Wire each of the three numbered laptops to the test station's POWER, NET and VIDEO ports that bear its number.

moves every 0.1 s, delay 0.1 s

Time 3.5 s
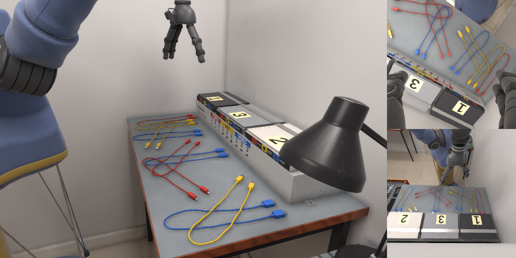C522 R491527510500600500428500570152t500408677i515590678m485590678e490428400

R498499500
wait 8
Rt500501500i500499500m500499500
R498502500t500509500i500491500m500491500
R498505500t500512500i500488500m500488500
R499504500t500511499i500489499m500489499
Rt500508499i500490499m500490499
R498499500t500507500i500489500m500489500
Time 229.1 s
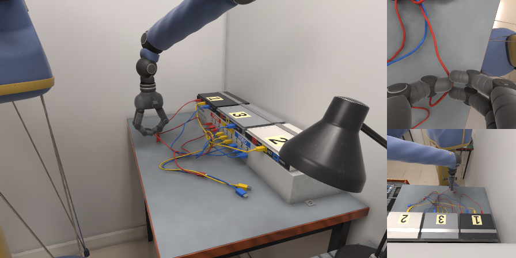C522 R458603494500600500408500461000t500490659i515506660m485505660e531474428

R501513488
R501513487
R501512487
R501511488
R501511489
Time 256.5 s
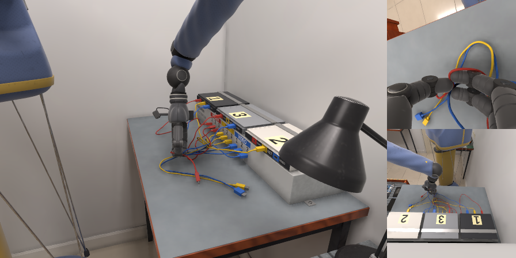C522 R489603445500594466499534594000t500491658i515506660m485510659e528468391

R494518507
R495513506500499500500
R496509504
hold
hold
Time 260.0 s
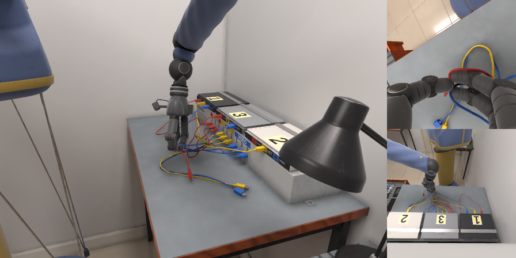C522 R486595442492594467520534592000t500491658i515506660m485510659e526465384

R498495498500505499500
R498492496500511499500
R499493492500520499500
R499497490500527499500
R498505491500522500500
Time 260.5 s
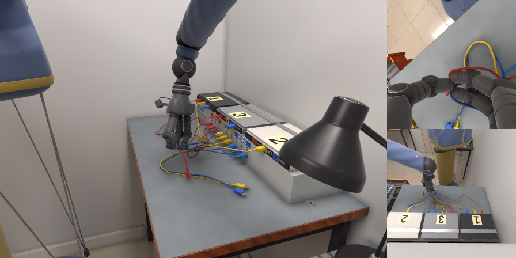C522 R486593440484594469544534583000t500491658i515506660m485511659e523465374

R498512496500512500500
R496516502
R494518505500499500500e504507511
R494518508500497500500e506506517
R494518509501496499500e506506519
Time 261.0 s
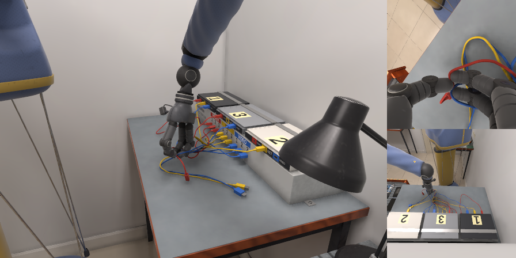C522 R485601441481594470551535579000t500491658i515506660m485511659e523468375

R493518509501495499500e505510518
R494518509501495500500e505509517
R495514508e503509514
R496509506500498500500e502507507
Re501502504
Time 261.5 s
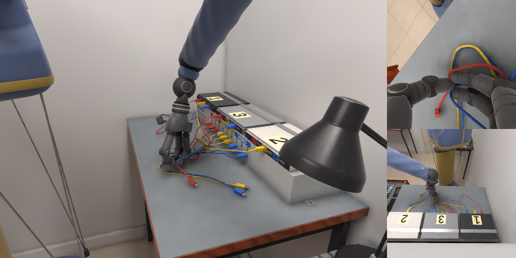C522 R483610445484594469545535582000t500491658i515506660m485511659e526472387

hold
R498499500
R498499500
hold
hold
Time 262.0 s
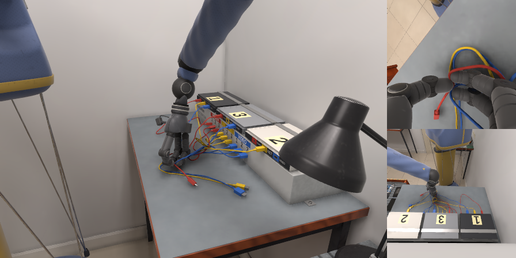C522 R483611445484594469545535582000t500491658i515506660m485511659e527472388

R499498499498497501500
R499498499495494503500
R499498499491492504500
R499498498489491505500
R499497498488490505500e508498549
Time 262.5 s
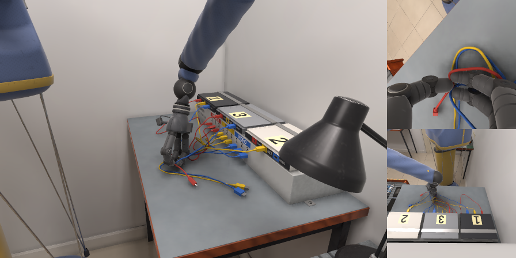C522 R483610445483590460535544583000t500491658i515506660m485511659e528473396

R499498497488490504500e507494555
R498498497490492503500e505492548
R497498496492494502500
Re501499520
R497499496498498501500
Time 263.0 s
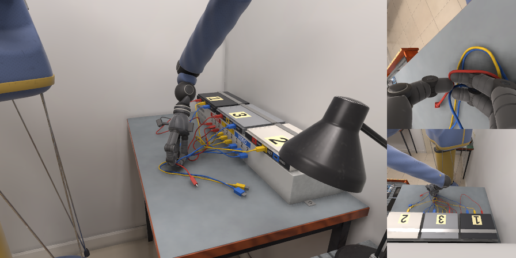C522 R484609444485581443522559578000t500491658i515506660m485511659e531470419

hold
R496501498
hold
hold
hold
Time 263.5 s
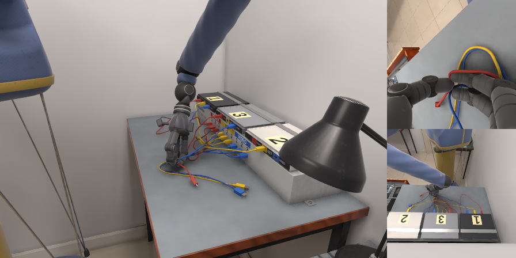C522 R484609444485581443522559578000t500491658i515506660m485511659e531469420

hold
Rt500504497i500496497m500496498
Rt500496499i500504499m500502500
Rt500488500i500513500m500509501
Rt500485501i500516501m500511501
Rt500488501i500514501m500509500
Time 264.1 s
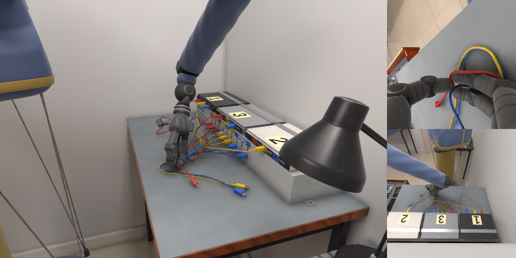C522 R484609444485581443522559578003t500487657i515511659m485516660e531469420

Rt500494501i500510501m500505500
Ri500506500
hold
R498498500m500499500
R499496500502499499500t500501500i500499500m500498500
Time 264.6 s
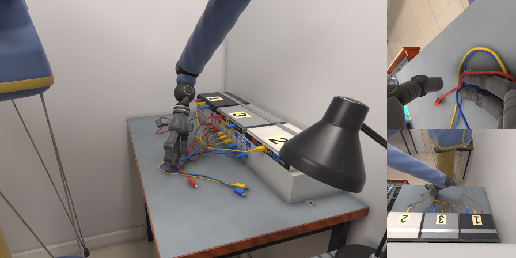C522 R484609443484580443521559578028t500475659i515527660m485526660e531470421

R502491502507500498500
R505484504514502496500i500497500m500497500
R508479504519504495500i500497500
R509478504520505494500i500497500
R509478504519506493500
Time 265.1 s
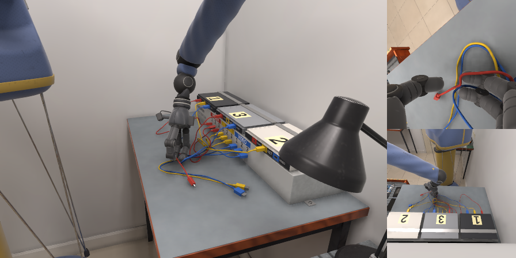C522 R487603445488592462527540588025t500476659i515524660m485523660e528463393

R508477502518509493500
R506476497516511493500
R504475494514512493500
R503477494512511494500
R502482494509510495500
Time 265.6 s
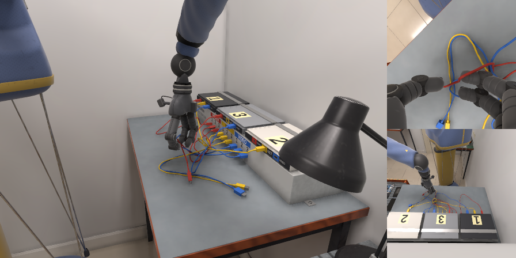C522 R491592446495599490544511589024t500476659i515523660m485522660e517461361

R501489496505506497500
R499495499
hold
R499499501500500500500i500499500
hold
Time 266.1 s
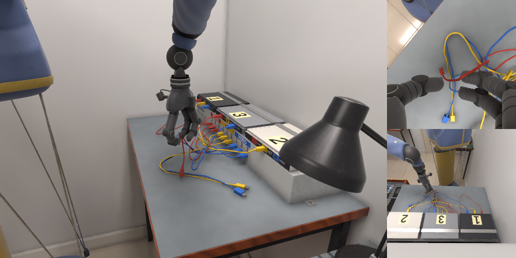C522 R492588444499600499552502585024t500476659i515523660m485522660e510463348

Ri500499499
Ri500499499
hold
hold
R499498495
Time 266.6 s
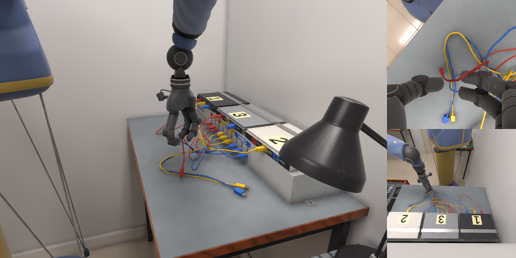C522 R492588444499600499552501585023t500476659i515522660m485522660e510463348

R500497488
R500496481501501499500
R501496478
R501497476
R501499479
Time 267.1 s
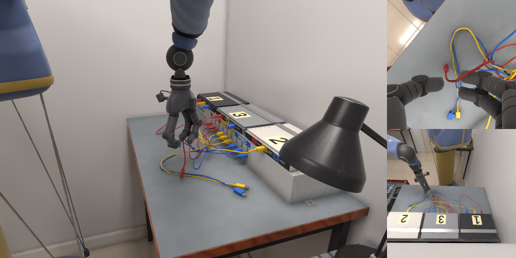C522 R493587437500600500553500585023t500476659i515522660m485522660e503465338

R499506488
R497514497
R494518505500501499500
R492518509500502499500
R489518511501502500500
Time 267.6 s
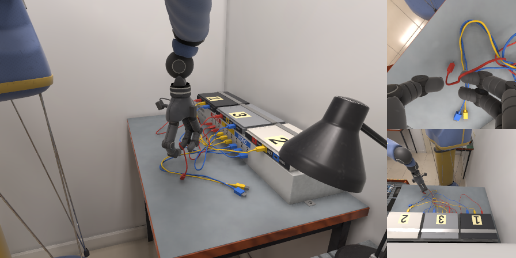C522 R493592432500600500553500584024t500476659i515522660m485522660e500467334

R487518512501503500500
R486517513500503500500e512508516
R487517514500503500500i500500501
R486520515500503500500
R487518515501503500500
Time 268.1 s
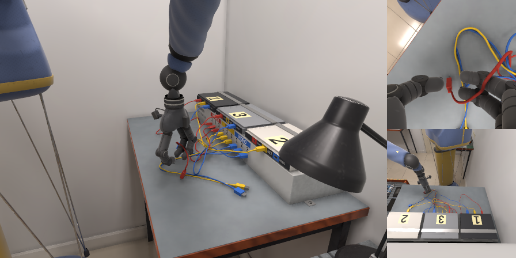C522 R486604439500600499558500581023t500476659i515522660m485522660e510470348

R490513511501502500500
R492508506
R495503503
R497500501
hold
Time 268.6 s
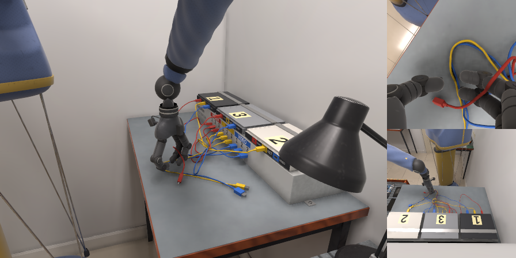C522 R483609443500600500560500580024t500476659i515522661m485522660e513472354

R499498500500501500500
R499498500
hold
Rt500496500i500504500m500504500
R500500501500506500500t500489500i500510500m500510500
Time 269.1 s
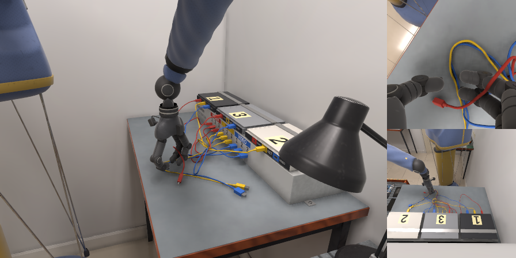C522 R483609443500600500561500579024t500476659i515522661m485522660e513472354

R501501502500513500500t500490500
R502502504500519500500
R503503504500523500500t500498500
R504503504500525500500
R504503504500524499500
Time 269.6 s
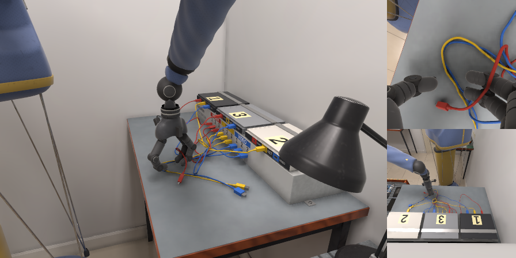C522 R485611445500600500582500557044t500466659i515532661m485532660e514473356

R502502503500519499500
R501501503501513500500e499498500
R500499502501507500500
hold
hold
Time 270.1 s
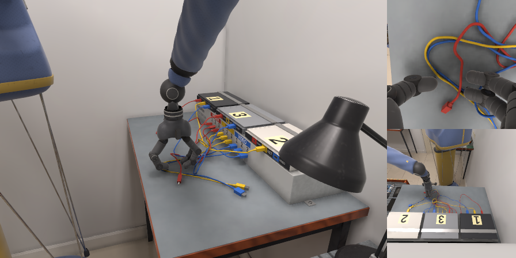C522 R486612446500600500594500535044t500466659i515532661m485532660e515473357

hold
R500498495502501500500t500506500i500494500m500495500
R502497490505503500500t500508500
R504496484508504499500t500506500m500495500
R505495481509505499500t500503500i500496500m500496500
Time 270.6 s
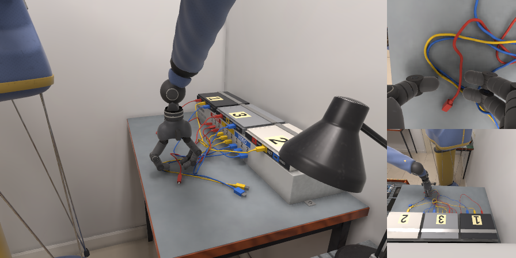C522 R487612443500600505595498532034t500472659i515528661m485528660e508472345

R505495480510506499500t500499499i500498499m500498499
R505495482510505498500t500500499m500498500
R504496485508504498500i500498499m500498499
R503497489505503499500t500503499i500496499m500496499
R501498495503502499500t500501500i500499500m500499500
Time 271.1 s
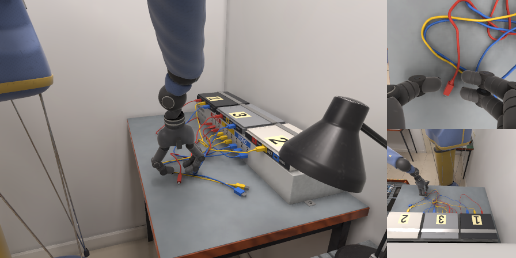C522 R490610435503598519597492523030t500473658i515525660m485525660e494469326

Rt500503499i500498499m500497499
Rt500500501i500502501m500501501
hold
Rm500502501
hold
R499501500501503501500
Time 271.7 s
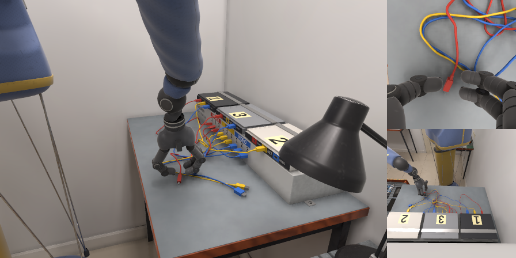C522 R491610434504598522597491521027t500474658i515524660m485524660e490468323

R499506501502509503500
R499508501502510503500
R499508501502506502500
R498506500
hold
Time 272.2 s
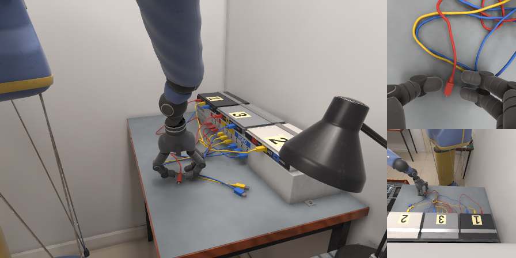C522 R491614434503597524599494510028t500474658i515524660m485524660e491468324

hold
hold
Rt500505500i500495500m500495500
hold
Rt500505500i500495500m500495500
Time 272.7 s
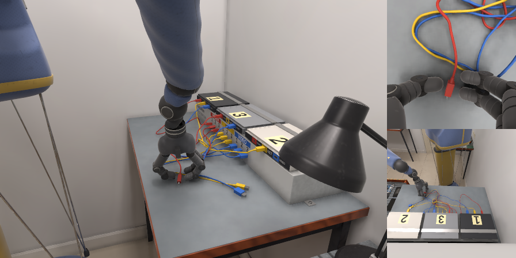C522 R491614434503597524599494510021t500478658i515521660m485521660e491468324

Rt500503500i500495500m500495500
Rt500502500i500495500m500495500
Rt500503500i500495500m500495500
Rt500503500i500495500m500495500
Rt500504500i500495500m500495500
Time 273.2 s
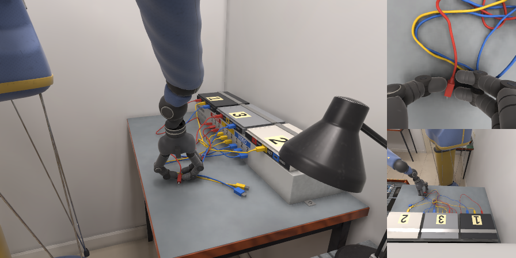C522 R491614434503597524599494510011t500482659i515515660m485515660e491468324

R499499500t500504500i500495500m500495500
Rt500499500i500494500m500500499
Ri500494499m500500499
Ri500493498
Ri500493499
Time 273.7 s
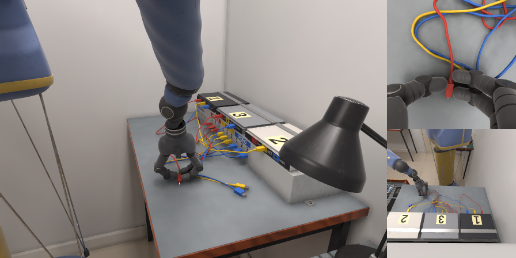C522 R491614434503597524599494510007t500481659i515509661m485513660e491468324

Rt500506497i500496497m500497498
Rt500516491i500489492m500489494
Rt500524485i500482487m500482489
R499494500t500525483i500480486m500480488
R499487500m500480488
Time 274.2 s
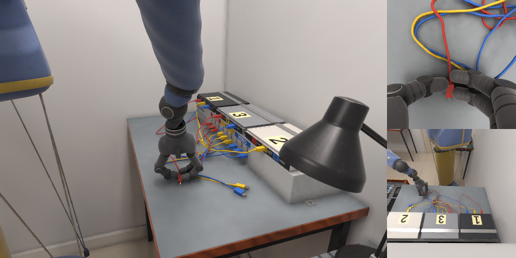C522 R491614434503597524599494510003t500484658i515507660m485512659e491468324

R500478501498493499500t500525482i500480486
R504469501496481499500m500479488
R508465502495471499500
R510466502494465498500
R512469502493461497500
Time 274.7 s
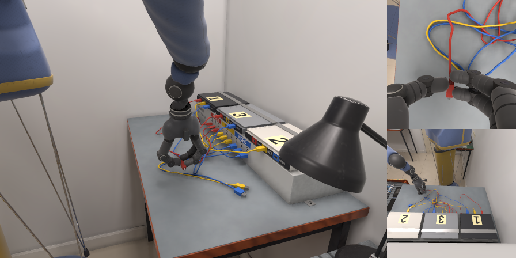C522 R494599434497598519588494547002t500485659i515506660m485512660e490467322

R514472503493460496500
R517475504494460495500
R519478505495460495500
R522483506496460494500
R526487507496460493500
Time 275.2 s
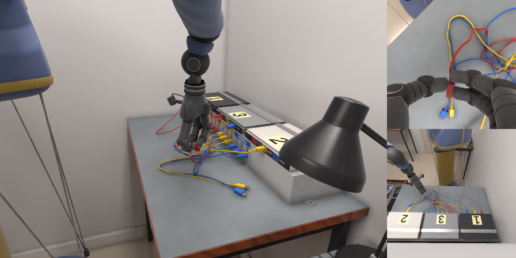C522 R502588436497600508540494591002t500485659i515506660m485512660e495466328

R528490507497461493500
R529491508499461493500
R525492506500466494500
R518493504500474495500
R511495503501484496500
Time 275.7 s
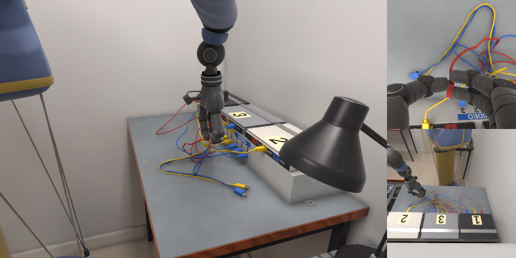C522 R517583439504600506474495596002t500485659i515506660m485512660e500466333

hold
R499498500500499499500
hold
hold
R499499500
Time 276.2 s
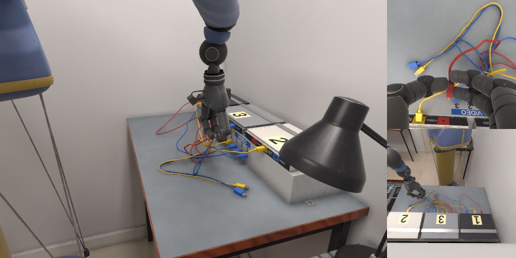C522 R520583440506600507464495593002t500484659i515506659m485512660e500466333

hold
R499498500
R501494501
R506492502
R517497505
R528504508
R531509509
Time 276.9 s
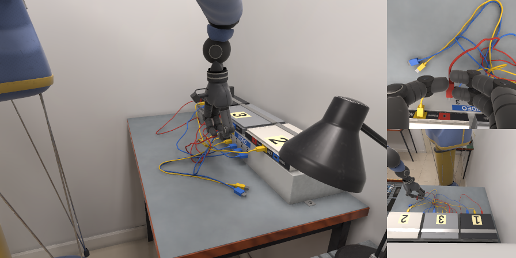C522 R525582441506600507464495593002t500484659i515506659m485512660e502467336

R527511508
R518510505500500500500
R510506504
R503502502
hold
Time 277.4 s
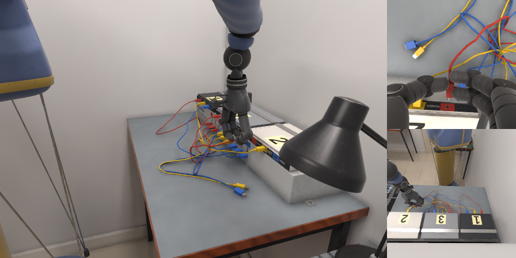C522 R536587445505600507465495593002t500484659i515506659m485512660e505468341

hold
hold
R499499500
hold
R500498500
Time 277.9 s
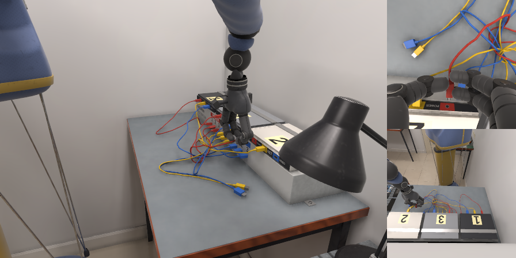C522 R537588445505600507465495593002t500484659i515506659m485512660e505468341

R503499501498500500500
R507500503495500500500
R510501505494501500500
R510501505495501499500
R507501504497501499500
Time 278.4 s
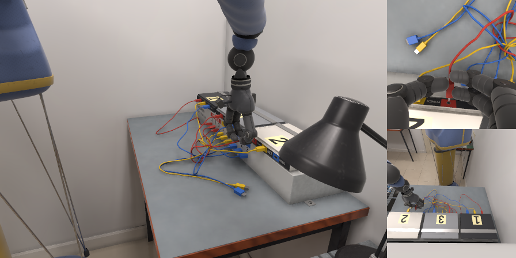C522 R540588446505600501465501594002t500484659i515506659m485512660e509469346

R504502502
R503503501
R502502501
R502500501
R501499501
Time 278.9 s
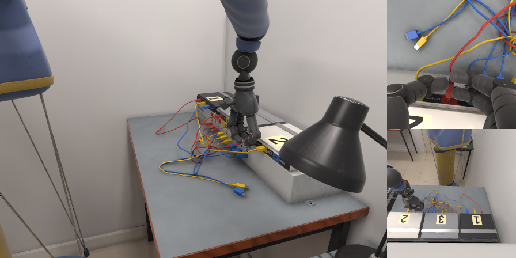C522 R543590447505600499466503594002t500484659i515506659m485512660e511470350

R501498501
R502498501
hold
hold
hold
R502498501
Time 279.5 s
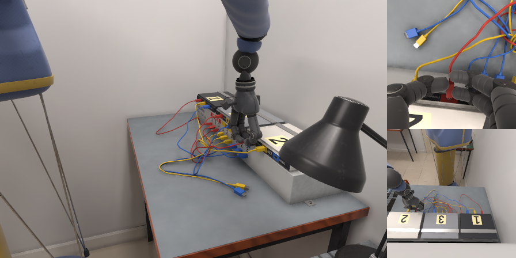C522 R544590447506600499466503594002t500484659i515506659m485512660e512470351

R504498501
R506498502
R506498502
R504498502
hold
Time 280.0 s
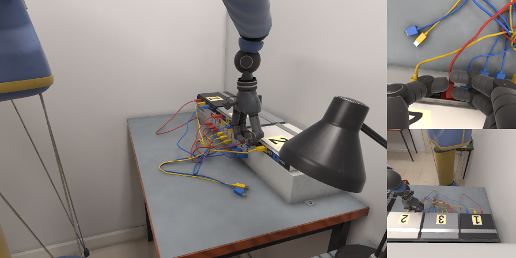C522 R545590448505600499466503594002t500484659i515506659m485512660e512470352

hold
R501498500500500500500t500522484i500483489m500482489
R499498500t500509494i500498496m500495496
R498494499t500493499i500515500m500510500
R497490498500502500500t500486501i500521501m500516500
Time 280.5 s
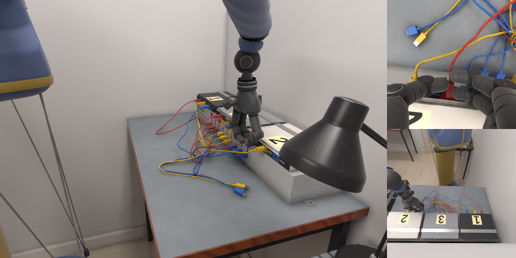C522 R545590448505600499466503594006t500484658i515510659m485514659e512470352

R492483490501510500500t500484502i500521501m500516500
R488480481501521500500t500491501i500511501m500509501
R485485471501531500500t500498499
R483493464501538500500
R483498461502540499500i500499500m500499500
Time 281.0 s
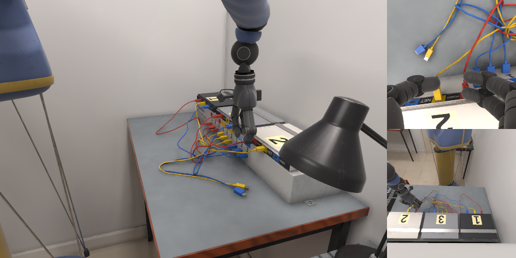C522 R540584436505600498509501600035t500471659i515528660m485528660e505467340

R484499461502541499500
R484500461501542499500
R485504462501541499500
R490513465501540499500e478498477
R495523471501536499500e486501486
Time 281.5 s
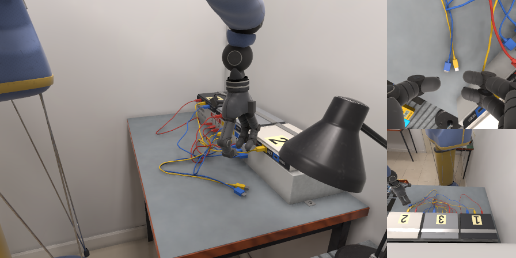C522 R533587415506600497575498566034t500471659i515527660m485528660e492465324

R501530481501526499500
R506533491500517499500
R509535497500511499500
R509533499500508499500
R506525499500506499500
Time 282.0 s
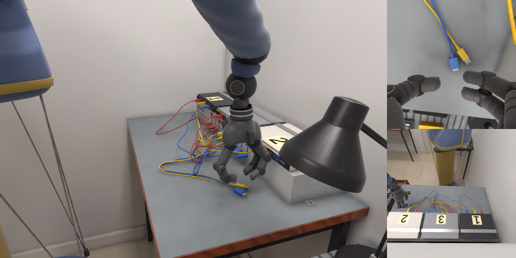C522 R537605410505600495592497538034t500471659i515527660m485528660e495467327

R503516499500504499500
R501507499
hold
hold
hold
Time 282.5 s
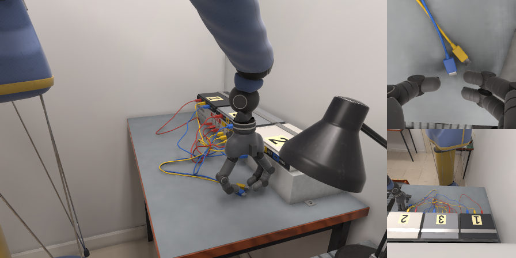C522 R538610410506600495594496535034t500471659i515527660m485527660e496468329

R503505501501498500500
R507512501501497500500
R505514500
R500511501500498500500e506501507
R495505505500497500500e505500506
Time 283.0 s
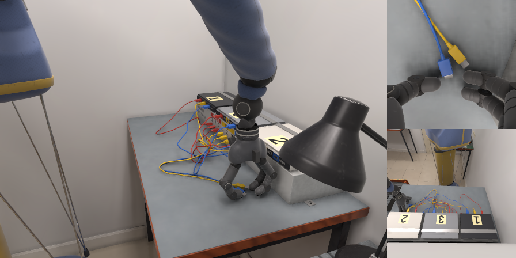C522 R541615410506600496593496538034t500471659i515527660m485527660e498469331

R492500509500496500500e505501505
R490499509500496500500e504503504
R490498510500496500500e504502504
R490498510500496500500e504502505
R491498510500495500500e504502505
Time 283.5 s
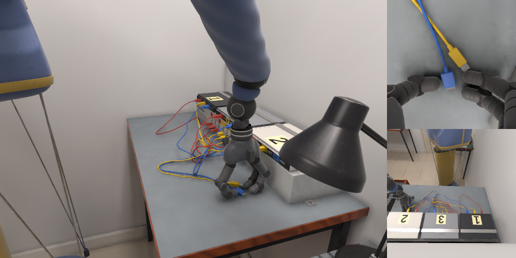C522 R537616415506600497589496545034t500471659i515527660m485527660e500470334

R492499508500496500500e504502505
R493499507500497500500
hold
hold
R498498500
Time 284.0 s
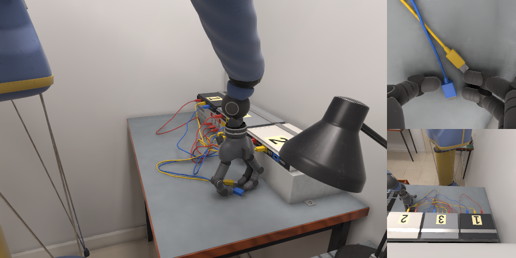C522 R534616418506600497587497549034t500471659i515527660m485527660e501470335

hold
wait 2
R499499498i500500501
R499499497
hold
hold
